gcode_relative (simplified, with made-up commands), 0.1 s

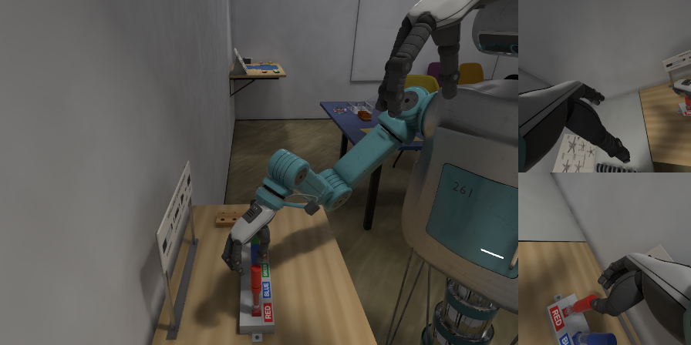R 563 -228 986, 0 0 -100, 100 -3 0, 31, tips 15 24 124, 24 70 125, 6 70 125. L 472 27 1383, 0 0 -100, -100 0 0, 96, tips 15 12 123, 21 -106 124, 4 -106 125. Base. Camera 834 252 1465, -48 -77 -43, -85 53 -1

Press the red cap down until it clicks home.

T1 G91 G1 X2.6 Y-0.3 Z-2.1 A0.0 B0.0 C0.0 S32.3
T1 M100 (middle) 1.0 0.9 0.0
